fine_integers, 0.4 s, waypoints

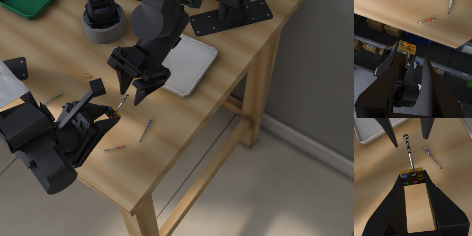R 303 -42 886, -35 62 -70, 90 43 -7, 30. L 288 8 910, 28 -66 -70, 82 54 -19, 32. Camera 826 -34 1676, -51 12 -85, 28 96 -3
30276,-4191,88636,-13076,-20088,-4662,2973,28807,775,91044,10812,22015,-6856,3199

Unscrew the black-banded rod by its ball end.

30283,-4207,88618,-13083,-20101,-4654,1963,29451,241,92409,18303,14421,-2664,3140
